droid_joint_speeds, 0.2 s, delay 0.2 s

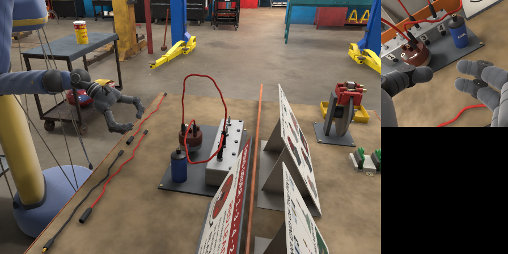R joints -20 1 58 118 -26 -43 145, 390 -802 164, 60 -59 -54, -80 -46 -39, 32, tips 0 -28 159, 15 27 160, -15 27 160. Torso joints 945. Base. Camera 172 -1796 686, 35 80 -48, 91 -41 -1

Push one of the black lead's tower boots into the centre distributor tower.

[-0.02, 0.14, -0.54, 0.04, 1.43, -0.66, -0.47, 0.79, 0.000, 0.000, 0.000, 0.000, 0.000, 0.000, 0.000, 0.000, 0.000, 0.006, 0.000, 0.000, 0.00]
